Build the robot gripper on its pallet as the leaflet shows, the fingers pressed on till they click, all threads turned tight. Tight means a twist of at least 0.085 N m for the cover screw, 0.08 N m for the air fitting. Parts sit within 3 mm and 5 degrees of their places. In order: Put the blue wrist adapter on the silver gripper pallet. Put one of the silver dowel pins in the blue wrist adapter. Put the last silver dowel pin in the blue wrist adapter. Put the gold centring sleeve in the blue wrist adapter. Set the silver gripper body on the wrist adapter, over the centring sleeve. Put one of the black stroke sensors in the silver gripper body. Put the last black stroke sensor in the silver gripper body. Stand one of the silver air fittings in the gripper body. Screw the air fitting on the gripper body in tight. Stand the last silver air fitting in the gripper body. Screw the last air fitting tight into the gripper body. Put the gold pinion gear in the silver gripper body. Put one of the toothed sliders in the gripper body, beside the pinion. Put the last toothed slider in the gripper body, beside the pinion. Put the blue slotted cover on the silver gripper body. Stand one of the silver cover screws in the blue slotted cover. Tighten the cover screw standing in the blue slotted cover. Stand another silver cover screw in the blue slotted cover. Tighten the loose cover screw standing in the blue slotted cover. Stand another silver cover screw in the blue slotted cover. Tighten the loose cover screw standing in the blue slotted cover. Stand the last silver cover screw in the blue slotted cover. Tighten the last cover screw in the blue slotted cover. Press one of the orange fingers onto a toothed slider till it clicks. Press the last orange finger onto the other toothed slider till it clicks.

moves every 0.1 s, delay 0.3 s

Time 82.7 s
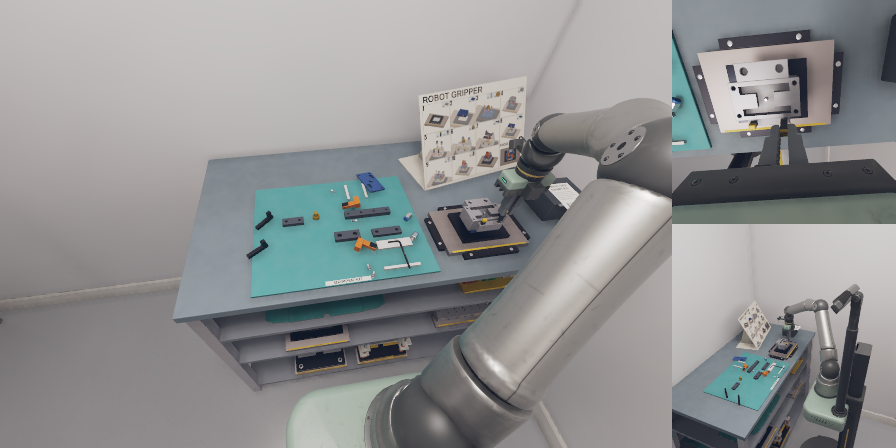C549 R610638379500600499599500515009e578543303 E491549

R500505500
R500505500
hold
hold
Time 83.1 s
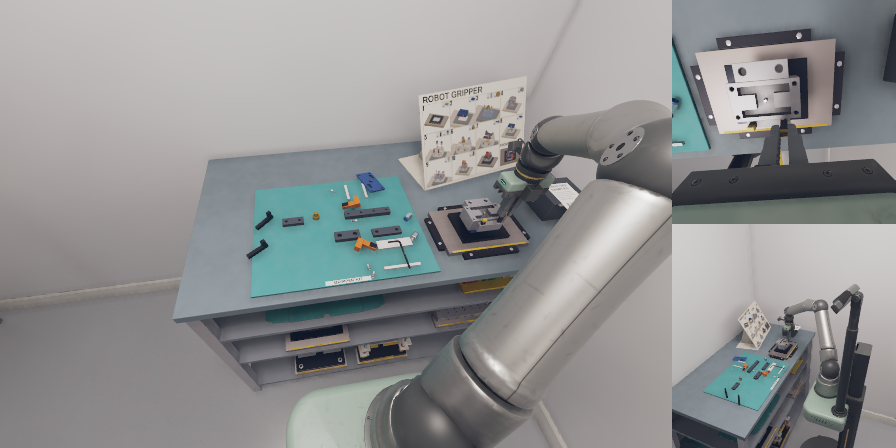C549 R610640379500600499599500515009e578544304 E491549

hold
R500504500
R500507500
R500508500
R500507500
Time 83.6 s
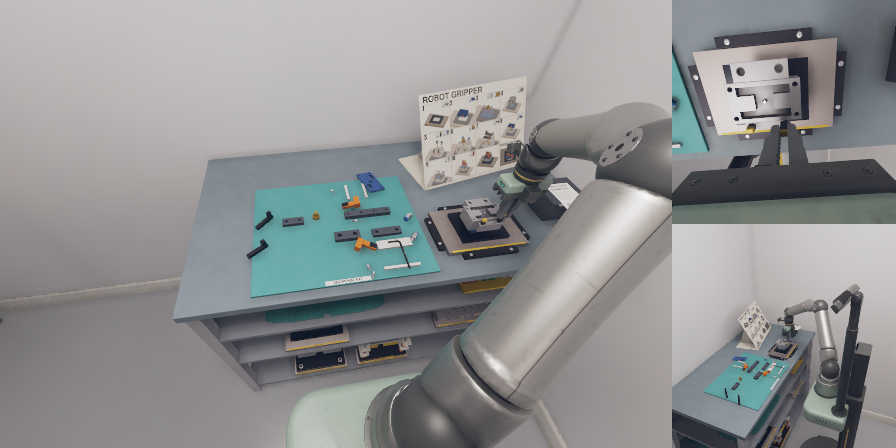C549 R610641379500600499599500515009e579544304 E491549

R500506500
R500505500
hold
hold
